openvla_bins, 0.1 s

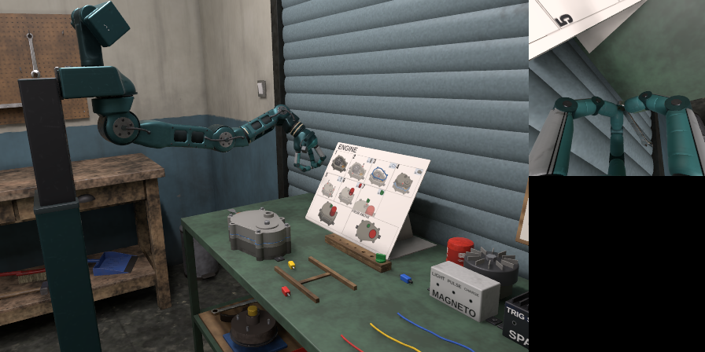R 191 -30 1628, 34 86 38, -76 1 65, 7, tips 0 -8 135, 18 10 135, -5 3 136. Base. Camera 520, -5 -97 -24

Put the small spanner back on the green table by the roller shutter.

128 135 130 128 128 128 0 128 128 128 128 128 128 128 128 128 128 128 128
